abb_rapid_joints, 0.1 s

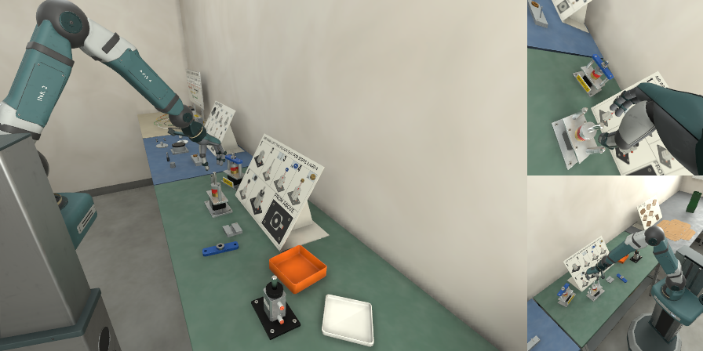R joints 54 25 116 2 -6, 390 -432 193, -4 -4 -100, 65 -76 0, 46, tips 15 16 124, 24 79 126, 7 76 125. Torso joints 715. Base. Camera -609 -437 587, 89 -17 -41, -20 -98 -3
MoveAbsJ [53.8,24.7,115.8,2.1,-5.5], vmax, fine, tool0;
g_MoveTo 46.5;
Set_thumb [15.2,16.1,124.4];
Set_index [23.7,78.7,125.5];
Set_middle [6.6,76.5,125.0];
Set_torso [715.3];
Set_base [0.0,0.0,0.0];

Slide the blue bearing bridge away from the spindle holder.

g_MoveTo 59.3;
Set_thumb [15.2,-4.8,124.4];
Set_index [18.2,99.2,125.6];
Set_middle [5.0,47.9,94.3];
Set_base [0.2,0.0,0.0];
